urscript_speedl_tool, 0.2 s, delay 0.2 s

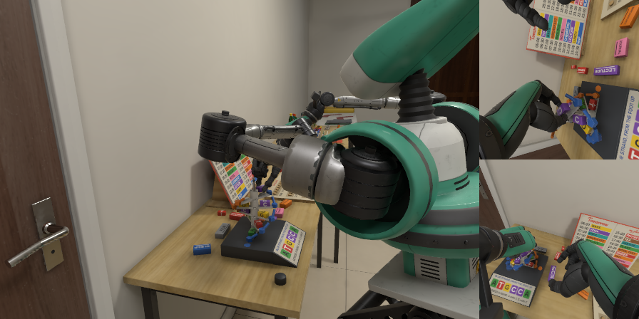R 162 249 1039, -17 90 -41, -93 0 38, 25, tips 15 19 124, 15 74 125, 7 43 74, -10 40 66, -21 39 60. L 56 331 927, -38 89 -26, 58 1 -82, 6, tips 16 -32 124, 16 -61 126, 7 -44 66, -10 -42 58, -21 -41 53. Base. Camera 519, -1 25 97, 100 4 0

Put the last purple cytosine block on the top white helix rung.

speedl(in_tool([0.000, 0.000, 0.000, 0.00, 0.00, 0.00]), a=5) # right
rq_move(189) # right
set_thumb([0.000, 0.000, 0.000]) # right
set_index([0.000, 0.000, 0.000]) # right
set_middle([0.000, 0.000, 0.000]) # right
set_ring([0.000, 0.000, 0.000]) # right
set_little([0.000, 0.000, 0.000]) # right
speedl(in_tool([0.009, 0.004, 0.017, 0.00, 0.00, 0.00]), a=5) # left
rq_move(255) # left
set_thumb([0.000, 0.000, 0.000]) # left
set_index([0.000, 0.000, 0.000]) # left
set_middle([0.000, 0.000, 0.000]) # left
set_ring([0.000, 0.000, 0.000]) # left
set_little([0.000, 0.000, 0.000]) # left
set_base([0.000, 0.000, 0.00])
